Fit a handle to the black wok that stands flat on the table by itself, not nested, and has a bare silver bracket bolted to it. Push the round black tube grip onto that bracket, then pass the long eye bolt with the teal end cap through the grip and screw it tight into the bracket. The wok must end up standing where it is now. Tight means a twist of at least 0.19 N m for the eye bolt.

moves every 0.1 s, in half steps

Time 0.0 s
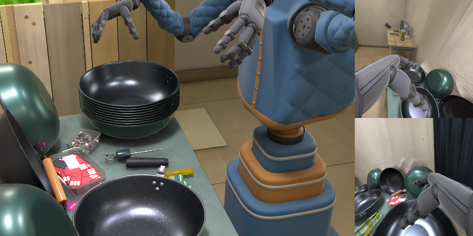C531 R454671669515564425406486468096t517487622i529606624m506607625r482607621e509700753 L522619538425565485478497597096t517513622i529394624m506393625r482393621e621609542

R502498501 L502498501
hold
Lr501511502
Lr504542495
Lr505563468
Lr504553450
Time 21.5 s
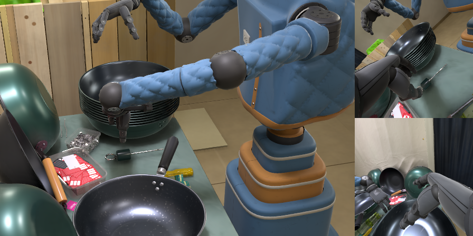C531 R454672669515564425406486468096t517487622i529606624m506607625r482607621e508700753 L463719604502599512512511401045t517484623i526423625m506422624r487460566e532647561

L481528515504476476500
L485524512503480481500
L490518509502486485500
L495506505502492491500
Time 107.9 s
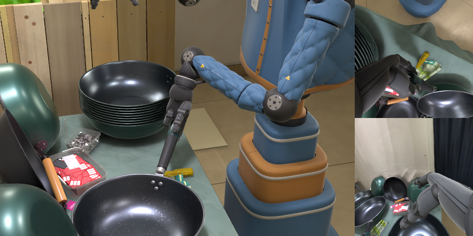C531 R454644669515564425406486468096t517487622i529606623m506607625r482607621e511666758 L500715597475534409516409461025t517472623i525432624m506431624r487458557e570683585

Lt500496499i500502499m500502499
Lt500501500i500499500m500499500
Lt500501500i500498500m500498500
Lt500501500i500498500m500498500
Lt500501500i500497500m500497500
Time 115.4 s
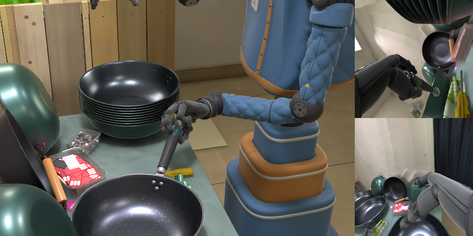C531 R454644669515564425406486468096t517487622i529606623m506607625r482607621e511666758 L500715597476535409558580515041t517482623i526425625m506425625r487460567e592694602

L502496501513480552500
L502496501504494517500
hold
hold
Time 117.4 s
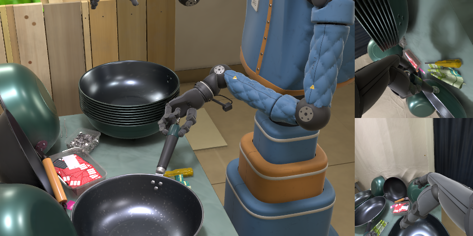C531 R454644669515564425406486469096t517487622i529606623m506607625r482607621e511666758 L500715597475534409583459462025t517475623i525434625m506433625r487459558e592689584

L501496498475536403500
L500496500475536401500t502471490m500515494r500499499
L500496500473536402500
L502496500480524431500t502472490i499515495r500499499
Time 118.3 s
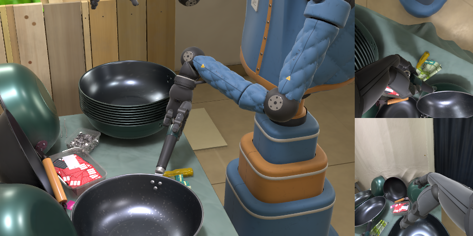C531 R454644669515564425406486468096t517487622i529606623m506607625r482607621e511666758 L500715597475534409516409461025t517475623i525434624m506433625r486457556e571684586

Lt502480494i499511497m500511496
Lt500495499i500502500m500503499
Lt500501500i500499500m500499500
Lt500501500i500499500m500499500
Lt500501500i500498500m500498500
Lt500502500i500498500m500498500
Lt500506500i501493500m500494500r500501502
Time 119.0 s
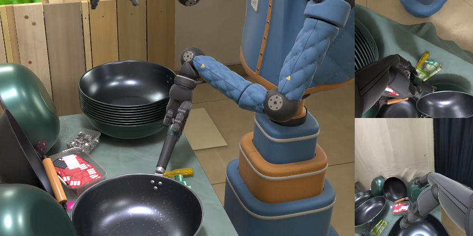C531 R454644669515564425406486468096t517487622i529606623m506607625r482607621e511666758 L500715597475534409516409461031t517477623i526431625m506430625r486457556e571684586

Li501493500m500492500r500501505
Lt500504500m500495500r500501505
Lt500501500m500499499r500501505
L502498500503496512500i500500499r500501505
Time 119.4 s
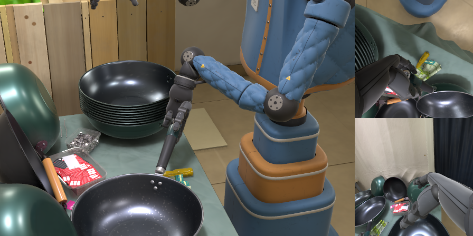C531 R454644669515564425406486468096t517487622i529606623m506607625r482607621e511666758 L500715597475534409516409461042t517482623i526424625m506423625r487458562e571684586

L502500500513482550500i500501500m500501500r500501504
L504498499521468583500r500501503
L504496499527464596500
L502498500527464598500e578520499
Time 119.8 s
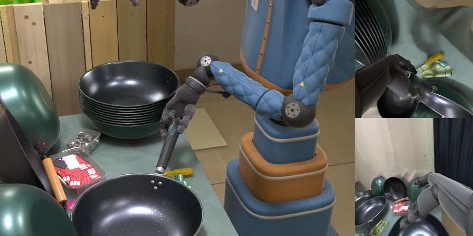C531 R454644669515564425406486468096t517487622i529606623m506607625r482607621e511666758 L500715597476534409567438459041t517482623i526425625m506424625r487460566e585688584

L502498501525464597500
L502498501524466595500
L502498501524466593500e537514534
L502498501523466591500
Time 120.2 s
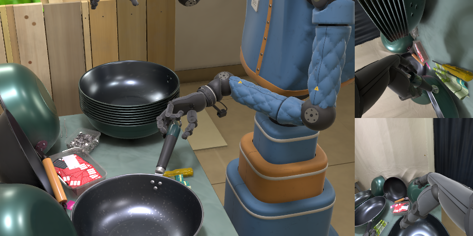C531 R454644669515564425406486468096t517487622i529606623m506607625r482607621e511666758 L500715597477535409597507478041t517482623i526425625m506424625r487460566e597691589

L500498502522466594500
L500498502522466594500e475510556
L502498501524466595500
L502496500526466595500
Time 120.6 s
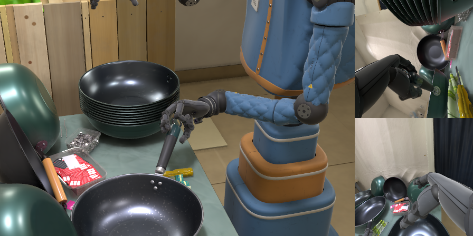C531 R454644669515564425406486468096t517487622i529606623m506607625r482607621e511666758 L500715597476534409570571508041t517482623i526425625m506424625r487460566e593694601

L500496502517476566500
L500498502506490525500
hold
L504498499500500500500
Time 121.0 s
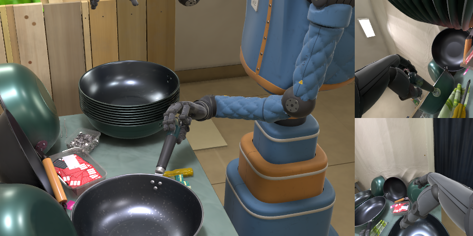C531 R454644669515564425406486468096t517487622i529606623m506607625r482607621e511666758 L500715598476534409545587521041t517482623i526425625m506424625r487460566e588694608

hold
L502498500t500499500i500503500m500502500
L500498498498504490500t500493500i499508500m500508500
L496498499496506483500t500488500i499512500m500512500
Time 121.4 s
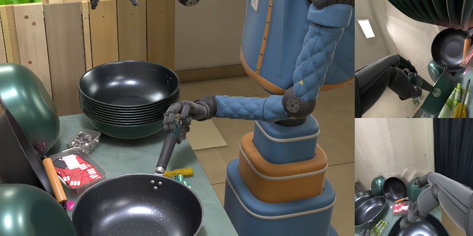C531 R454644669515564425406486468096t517487622i529606623m506607625r482607621e511666758 L500715598475534409547586519037t517481623i526428625m506427625r487460566e588694608

L498498500497506486500t500489500i499506500m500508500
L500498502498504490500t500501500i500500499m500506499
L502498500492510469500t502489497i499509497m500505497
L500498500484522438500t503474491i499517495m500513494r500500497e533500450
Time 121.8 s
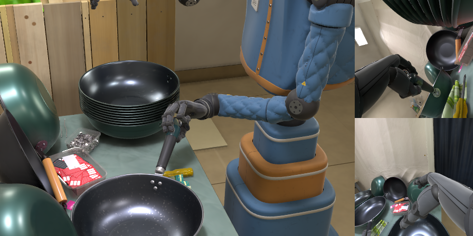C531 R454644669515564425406486468096t517487622i529606623m506607625r482607621e511666758 L499715598476534409561578513028t517476624i525431625m506434625r487460566e591694605

L502500500480530422500t504461483i498523492m500518491
L504500499479532419500t504461483i498523492r500500497
L504498499477532419500i498524492m500518492r500500497
L502498500477532419500r500500497e502488458
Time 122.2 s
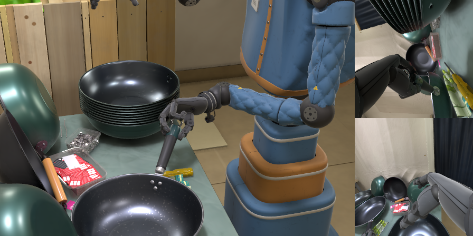C531 R454644669515564425406486468096t517487622i529606623m506607625r482607621e511666758 L499715598475534409595528485024t516474623i525432625m506434624r487460563e598693593

L502498500477530417500t505463484
L502498500479530417500t504465485i498522492r500500497e465488470
L502498500479532417500t504467487i498521493m500516493
L502498500479532417500t504469488i498520494m500515494r500499497
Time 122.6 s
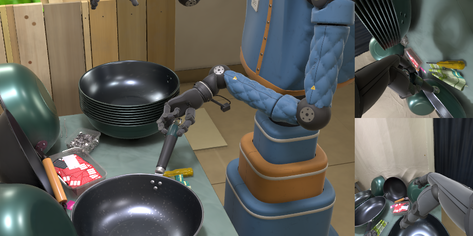C531 R454644669515564425406486468096t517487622i529606623m506607625r482607621e511666758 L499715598475534409586464463024t516474623i525433625m506434624r487460559e592690586

L502498500477530417500t504470489i498519494
L502498501477530419500m500514494
L502498501486520446500t504471490r500499499
L502498501497508478500t503472490i499518494
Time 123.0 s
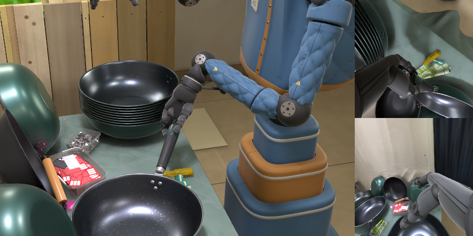C531 R454644669515564425406486468096t517487622i529606623m506607625r482607621e511666758 L499715598475534409545421458025t516474623i525433625m506434624r487459557e579687586

Lm500513495r500498499
Li499517495
Lt503476493i499515496m500511496
Lt501490498i500506499m500505499r500501500
Lt500501500i500499500m500499500
hold
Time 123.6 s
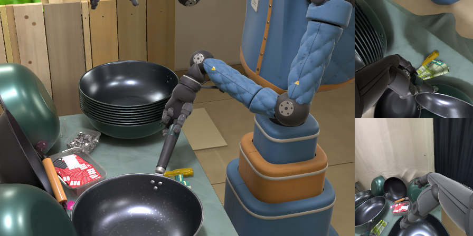C531 R454644669515564425406486468096t517487622i529606623m506607625r482607621e511666758 L500715598475535410543420458028t516477624i525432625m506434625r486458556e578687586

L502498500t500501500i500498500m500498500
Lt500501500i500498500m500498500
Lt500503500i500496500m500495500r500500501
Lt501506500i501494500m500493500r500501505
Lt501505500r500502506
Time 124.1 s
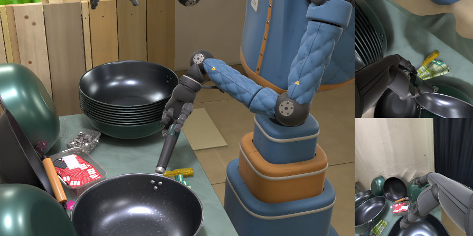C531 R454644669515564425406486468096t517487622i529606623m506607625r482607621e511666758 L500715598475535410543420458038t516482624i526426625m506427625r487459559e578687586

Lt501502500m500496500r500502507
Lr500501506
Lt500499500r500500504
L502498500501498504500
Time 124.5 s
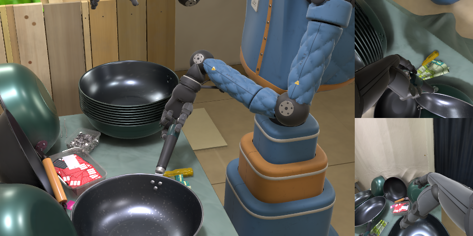C531 R454644669515564425406486468096t517487622i529606623m506607625r482607621e511666758 L499715598475535409543420458041t517482624i526424625m506425625r487460566e578687586

L502498500507488529500
L502498500515476560500r500500501
L502498500519472576500
L502498500521470581500
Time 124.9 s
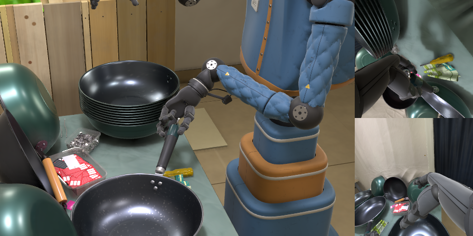C531 R454644669515564425406486468096t517487622i529606623m506607625r482607621e511666758 L499715597476534409580454462041t517482624i526424625m506424625r487460567e588689586

L502498501521470581500e553512513
L502498501521472581500
L502498500521472581500
L502498501520472578500e513510536
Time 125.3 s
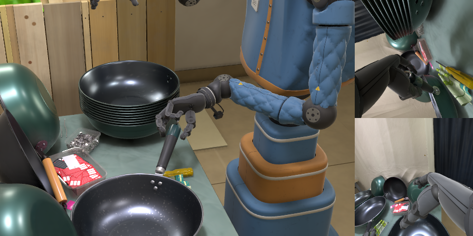C531 R454644669515564425406486468096t517487622i529606623m506607625r482607621e511666758 L499715597476535409597508477041t517482624i526424625m506424625r487460567e598692591

L502498501513480552500
L500498502505492521500
R502498500
hold
Lt500498500i500504500m500502500
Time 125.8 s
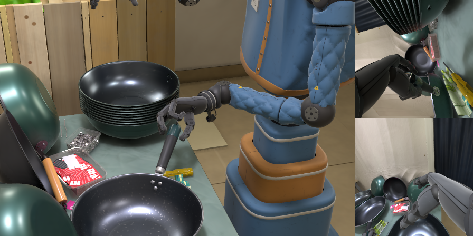C531 R454644669515564425406486468096t517487622i529606623m506607625r482607621e511666758 L499715598476535409594532487041t517482624i526424625m506424625r487460567e598693594

Lt500493500i499509499m500508500
Lt500488500i499507499m500512500
Lt500489500i499507500m500506500
Lt500502500i500505500m500506500
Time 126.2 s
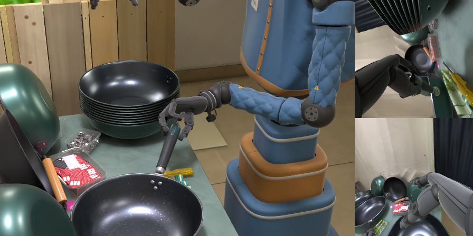C531 R454644669515564425406486468096t517487622i529606623m506607625r482607621e511666758 L499715598476535409594532487028t517476624i525432625m506432625r487460567e598693594

Lt501489497i500505499m500507497r500500499
Lt503473491i499512496m500514494r500500497
Lt505458483i499517494m500518491
L504496499498502499500t505459482i499518493m500518491r500500497
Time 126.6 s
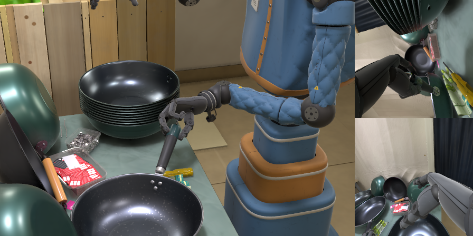C531 R454644669515564425406486468096t517487622i529606623m506607625r482607621e511666758 L499715598476535409594532487025t517475623i525434624m506434625r487460565e598693594

L502496500493510479500t505459482i498519493m500520491r500500497
L502498500488518452500r500500497
L502496500484522438500t505461483r500500497
L502496500484524436500t504464485i499518494m500519492r500500497e477492473
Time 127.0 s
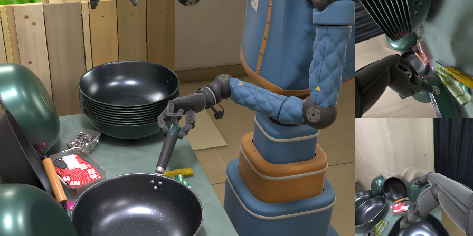C531 R454644669515564425406486468096t517487622i529606623m506607625r482607621e511666758 L500715598476534409597500474024t517474623i525434624m506434625r487460561e598692591

L502498500489518455500t504466486i499517494m500518492
Lt503467488i499516495m500517493r500499497
Lt502468488m500516493
L502498500t501469489i499516495
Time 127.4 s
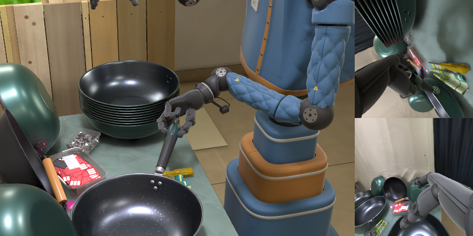C531 R454644669515564425406486468096t517487622i529606623m506607625r482607621e511666758 L499715598475535409592481467024t518474623i525433625m506434625r487459557e596691588

L502498500500500498500t501470489r500499499
L502498500493508479500t501471490i499515495m500515494
L502498500487516458500t500471490r500498499
L502498500491514465500
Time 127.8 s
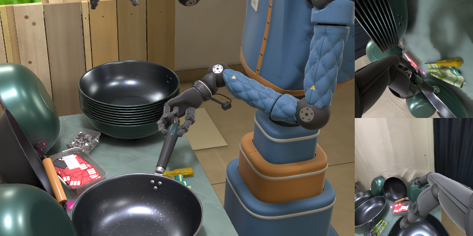C531 R454644669515564425406486468096t517487622i529606623m506607625r482607621e511666758 L499715598475534409584462463024t520475623i525433625m506434625r486457556e593691587

Lt499469489i499516495m500515494
L502498500499502496500t499468488m500515493
Lt499467488i499517495
Lm500516493
L502498500500500498500t498467487
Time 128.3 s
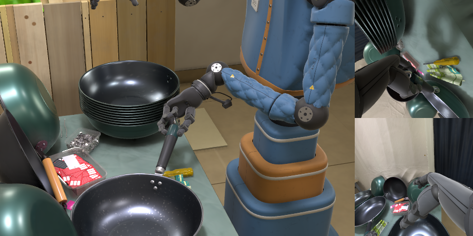C531 R454644669515564425406486468096t517487622i529606623m506607625r482607621e511666758 L499715598475534409583459462024t520474623i525433625m506434625r486457556e592690587

L502498500495506481500
L502498500491514463500
L500498500492512469500t497468488
hold
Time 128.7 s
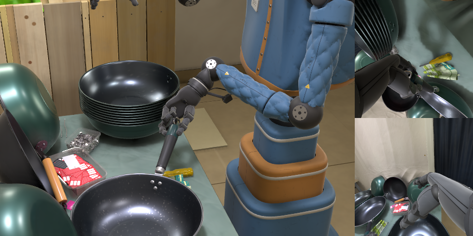C531 R454644669515564425406486468096t517487622i529606623m506607625r482607621e511666758 L499715598475534409572444459024t520474623i525433625m506435625r486457556e588690586

L502498500499502494500
hold
hold
L502498500494510475500
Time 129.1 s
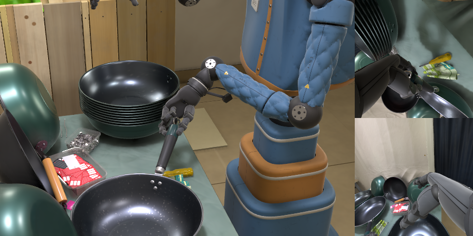C531 R454644669515564425406486468096t517487622i529606623m506607625r482607621e511666758 L500715598475534409569440459024t520474623i525433625m506435625r486457556e587689586

L502498500488518453500t495469488
L500498500491514465500
L502500500496506484500t491469488m500513494
L502498500
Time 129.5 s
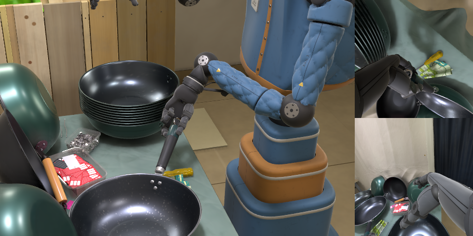C531 R454644669515564425406486468096t517487622i529606623m506607625r482607621e511666758 L500715598475534409553427458024t523474623i525432625m506436624r486457556e582688586

hold
hold
Lt493477493i499513497m500509497
Lt497493499i500504499m500503499
Lt500501500i500499500m500499500
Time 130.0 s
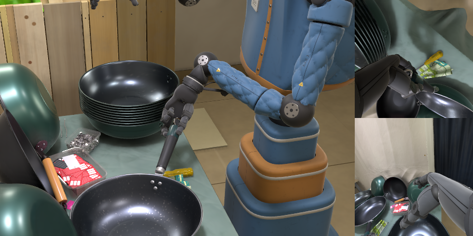C531 R454644669515564425406486468096t517487622i529606623m506607625r482607621e511666758 L499715598475534409553427458026t524476624i525432625m506436625r486457556e582688586

L502498500t500501500i500499500m500498500
Lt499501500i500498500m500497500
Lt499501500i500497500m500498500
Lt498505500i501494500m500492500r500501502
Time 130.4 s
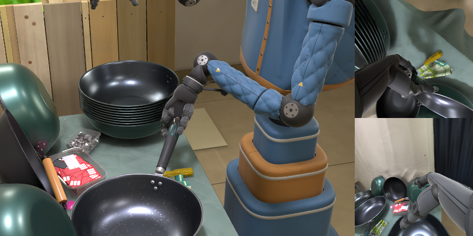C531 R454644669515564425406486468096t517487622i529606623m506607625r482607621e511666758 L499715598475534409552426458030t524478624i526430625m506433625r486457556e582688586

Lt495510500i501490500m500488500r500502506
Lt494510500i501493500r500503506
Lt495505500r500502507
Lt497500500r500501505
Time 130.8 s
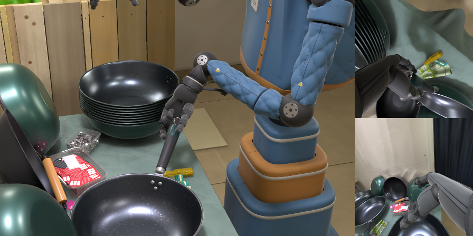C531 R454644669515564425406486468096t517487622i529606623m506607625r482607621e511666758 L499715598475534409552426457050t518487624i526421625m506421625r487460563e582688586

hold
L504496507r500500502
L510486532
L519474559
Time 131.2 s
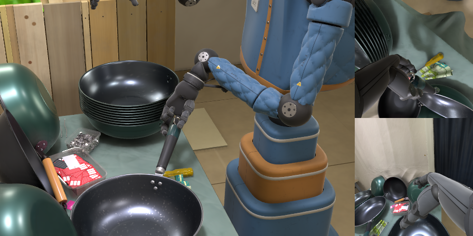C531 R454644669515564425406486468096t517487622i529606623m506607625r482607621e511666758 L501713603475534410552426457048t517486624i526421625m506421625r487460566e581689588

L524462572
L530448571
L537426542
L539412515
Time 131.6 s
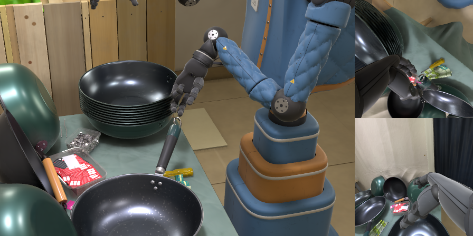C531 R454644669515564425406486468096t517487622i529606623m506607625r482607621e511666758 L508700615475535410552426457048t517486624i526421625m506421625r487460566e578690596

L532424504e499504527
L525444500e518514553
L516470498e517512543
L506490499498498500500
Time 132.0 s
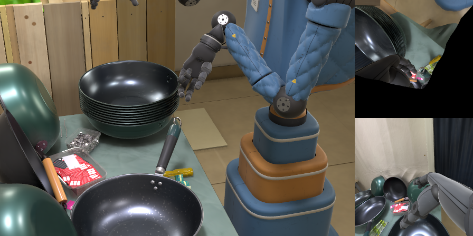C531 R454644669515564425406486468096t517487622i529606623m506607625r482607621e511666758 L512690615475535410552426457048t517486624i526421625m506421625r487460566e580692604

hold
hold
hold
hold
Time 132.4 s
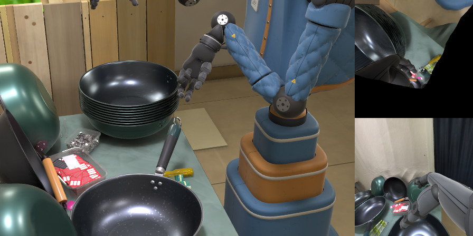C531 R454644669515564425406486468096t517487622i529606623m506607625r482607621e511666758 L512690615475534409552426458048t517486624i526421625m506421625r487460566e580692604

hold
hold
hold
hold
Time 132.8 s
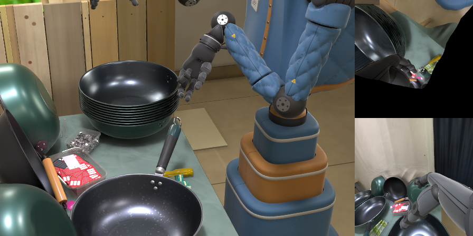C531 R454644669515564425406486468096t517487622i529606623m506607625r482607621e511666758 L512690615475534409552426458048t517486624i526421625m506421625r487460566e580692604

done
